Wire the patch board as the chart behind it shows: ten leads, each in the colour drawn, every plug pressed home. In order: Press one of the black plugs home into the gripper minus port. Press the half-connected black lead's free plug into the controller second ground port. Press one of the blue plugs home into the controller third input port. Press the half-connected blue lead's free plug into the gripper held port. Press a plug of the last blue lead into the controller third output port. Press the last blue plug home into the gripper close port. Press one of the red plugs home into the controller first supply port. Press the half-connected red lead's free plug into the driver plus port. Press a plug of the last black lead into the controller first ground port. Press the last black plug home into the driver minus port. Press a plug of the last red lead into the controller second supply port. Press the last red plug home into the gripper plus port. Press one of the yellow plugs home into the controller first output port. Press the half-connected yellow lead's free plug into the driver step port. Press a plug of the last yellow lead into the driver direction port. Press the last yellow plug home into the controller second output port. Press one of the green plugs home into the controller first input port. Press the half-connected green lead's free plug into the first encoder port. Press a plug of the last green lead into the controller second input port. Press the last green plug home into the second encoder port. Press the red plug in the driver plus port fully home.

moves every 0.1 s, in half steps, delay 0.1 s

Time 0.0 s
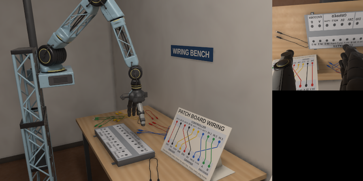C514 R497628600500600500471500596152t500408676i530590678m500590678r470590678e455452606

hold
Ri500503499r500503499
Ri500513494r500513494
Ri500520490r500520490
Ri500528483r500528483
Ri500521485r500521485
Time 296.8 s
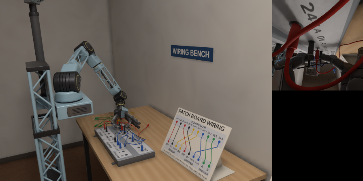C514 R466674674506564423600502509017t500478658i530625657m500519660r470625657e398534730

Rt500505500m500495500
R500504500t500499500m500499500
R500506500t500505497i500497503m500489494r500498502
R500508500t500512492i500493506m500478486r500495505
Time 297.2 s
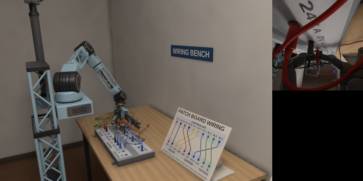C514 R466674674506564423600502509008t500483658i530625657m500515661r470625657e399534730

R500510500t500518489m500472481r500492507
R499512498t500517490i500492506r500492507
R500516500i500492506r500492506
R500518500i500492506r500492506
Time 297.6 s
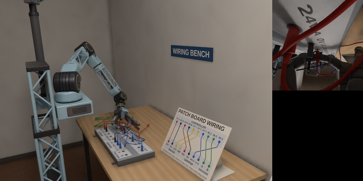C514 R466675674506563423600502509005t500484657i530617663m500513659r470618663e399535730

R500520500i500492505r500493505
R500518500i500492505r500493505
R500518500i500492505r500496503
R500520500i500492505
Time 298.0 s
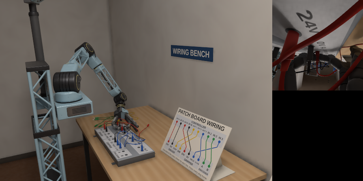C514 R466677673506564423600502509005t500484656i530607670m500513659r470609670e399537731

Rr500500499
hold
hold
R500512500t500515492i500502499m500475484r500503498
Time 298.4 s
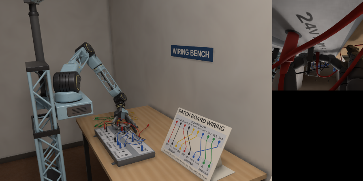C514 R466677673506564423600502509005t500484656i530600675m500513659r470603673e399537731

R500506500t500507496i500512493m500486492r500514491
R500504500t500499500i500515491m500500499r500521485
R501500502t500495501i500520485m500505501r500517487
R498486512t500495502m500506502r500509493
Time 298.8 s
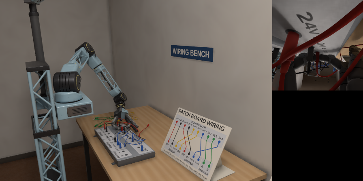C514 R466677674506564423600502509006t500484656i530610669m500513659r470612668e399536730

R498466520503500501500t500496502i500509492m500506502r500505496e483474492
R496434530516500502500i500507493m500502500r500505496e462432477
R496406532531500502500r500505495e447394458
R500382526538500503500m500499500e439376444
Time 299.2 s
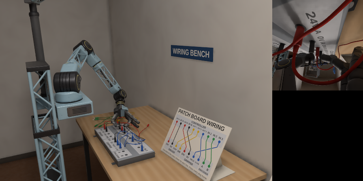C514 R466667679505570428600502509017t500478658i530618662m500519660r470622660e392523726

R509372520538502503500e440382437
R522376521530504498500t500501499e457394436
R537388525521508489500t500501500e473416442
R561420539518512466500e454466470
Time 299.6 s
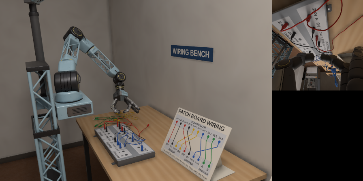C514 R467645683505585447600500508016t500478658i530619662m500518660r470624657e384504715

R580454553518516446500t500501500e430524504
R591476563520516441500
R596486565525514448500
R581496550533506470500e511504506
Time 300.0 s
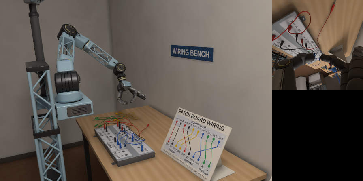C514 R483633694527587458595469496015t500479658i530619662m500518660r470624657e373503713

R560502533540496491500e558450477
R546504519542490501500e587418454
R533502512534492503500e583422451
R518502507525494502500e570436455
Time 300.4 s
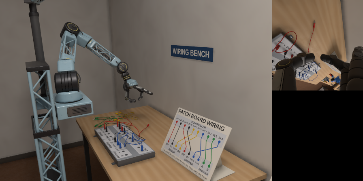C514 R497632702536591481591461485015t500479658i530619662m500518660r470624657e382497710

R509504507520496502500e563444455
R511504504518496501500e567448453
R512502502519496503500e572448449
R512502503519496503500e577448442
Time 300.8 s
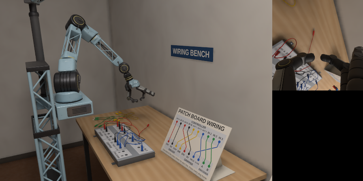C514 R500633704536593496592464483015t500479658i530619662m500518660r470624657e395486701

R511504504519498503500e585450435
R511504504519498503500e586454432
R508502503516498502500e582460432
R507502501514498503500e576466434
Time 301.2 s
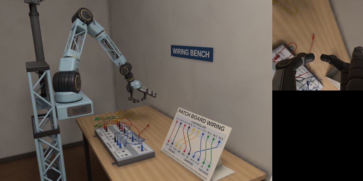C514 R503634705534593509593468480015t500479658i530619662m500518660r470624657e411476689

R505500502512498503500
R505500502512498503500e550482454
R505500502512498503500e540490465
R505502502512498502500e527496482
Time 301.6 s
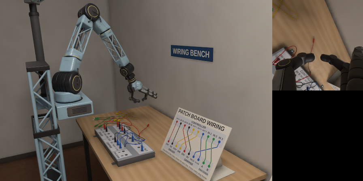C514 R504634706533593518593471479015t500479658i530619662m500518660r470624657e424471677

R507504501513498501500
R507502501513498501500
R506500504513496501500
R508500503512498502500
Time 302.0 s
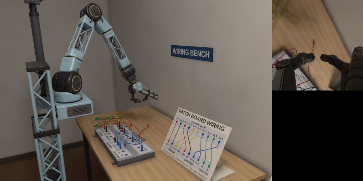C514 R505634707532591526594473477015t500479658i530619662m500518660r470624657e427471677

R507502501512498502500e512508503
R510508502520498502500e529512502
R516514506537496504500e553528512
R526516509547496503500e572544521
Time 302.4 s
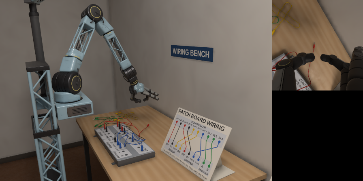C514 R507635708531588536594477477015t500479658i530619662m500518660r470624657e430473678

R526532510544498501500e591558519
R524556509535500500500e609570514
R521576508528500499500e611586519
R517594508519500498500e595600537
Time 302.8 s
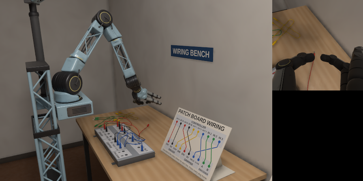C514 R512641711530574560595485472015t500479658i530619662m500518660r470624657e447484682

R508606508510500498500
R502610506
R503608501504500500500
R502598499
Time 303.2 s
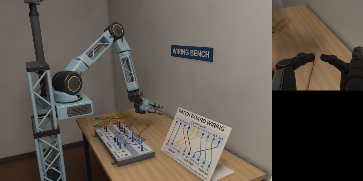C514 R515662712530569566595486471015t500479658i530619662m500518660r470624657e463506691

R500582500502500499500
R496558502
R497538499
R499520498
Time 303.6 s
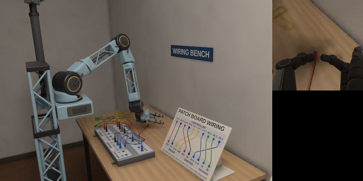C514 R515679713530568567595486471015t500479658i530619662m500518660r470624657e471524696

hold
hold
hold
hold
hold
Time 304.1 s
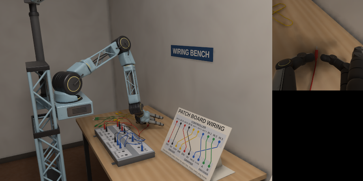C514 R515681712531568567595486471015t500479658i530619662m500518660r470624657e472526697

R501502502
R502502506
R503504507
R501504508
R501506508
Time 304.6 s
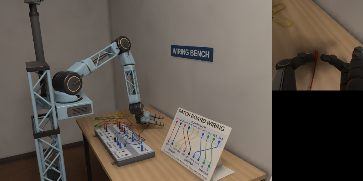C514 R515682714531568567595486471015t500479658i530619662m500518660r470624657e472527698

R502508506
R502508504
R501508502
R500510500
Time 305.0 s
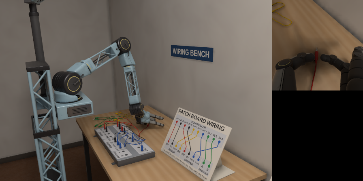C514 R516684715530568567595486471015t500479658i530619662m500518660r470624657e472529698

R500512500
R500510500
R499510498500502500500
R499510498
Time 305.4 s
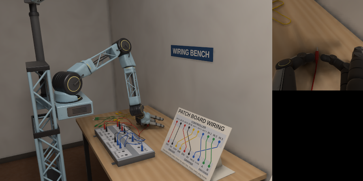C514 R516686715530568567595486471015t500479658i530619662m500518660r470624657e472530699

R500510500
R500510500
R502500499
R501498497t500499501
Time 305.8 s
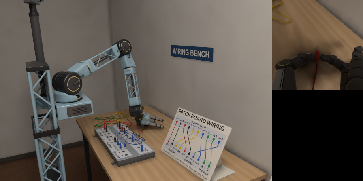C514 R515687715531567567595486470014t500480657i530619662m500518660r470624657e473532699

hold
hold
hold
hold
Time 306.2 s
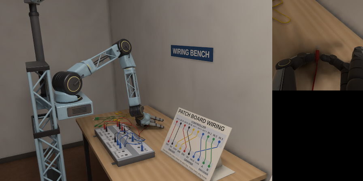C514 R516687715531568567594486470015t500480658i530619662m500518660r470624657e473532699

R500504500m500499499
R500506500t500502499i500505496m500496498r500498502
R502506499t500506498i500502498m500490495r500495504
R502506499t500509496i500498502m500485492r500493506
Rt500511495i500494505m500485492r500492506
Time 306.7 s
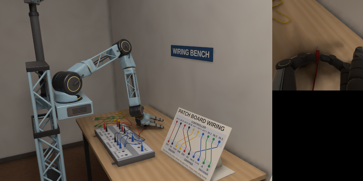C514 R515687715531568567595486470009t500481656i530620661m500514658r470623658e473532699

Ri500493505m500486493r500492506
Rt500511495i500493505r500492506
R500504500i500495504m500485493r500492506
R500496500t500512494i500494504m500485492
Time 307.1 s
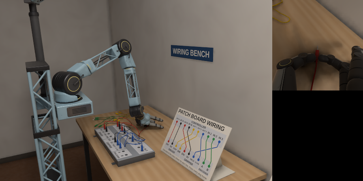C514 R516687715531568567594486470005t500483657i530612668m500512658r470619662e473532699

R501486502i500496503m500484491r500492506
R501472502t500512493i500499501m500483490r500492505
R500458500t500511494m500485491r500492505
R500454500t500507496i500501499m500490495r500492505
